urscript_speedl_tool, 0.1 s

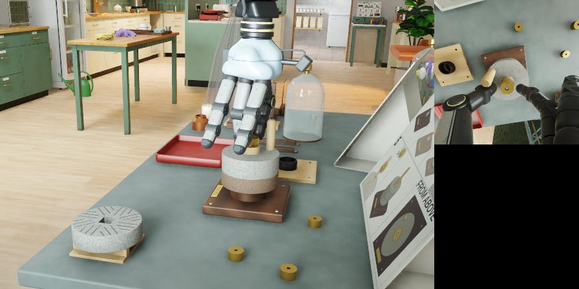R 71 245 871, -1 100 0, -47 0 -88, 39, tips 0 -32 176, 30 118 163, 0 30 178, -30 118 163. Camera 1190, 1 30 96, 100 -2 0

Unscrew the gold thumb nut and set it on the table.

speedl(in_tool([0.008, -0.002, 0.003, 0.00, 0.00, 0.00]), a=5)
rq_move(191)
set_thumb([0.000, 0.000, 0.000])
set_index([0.000, 0.000, 0.000])
set_middle([0.000, 0.000, 0.000])
set_ring([0.000, 0.000, 0.000])
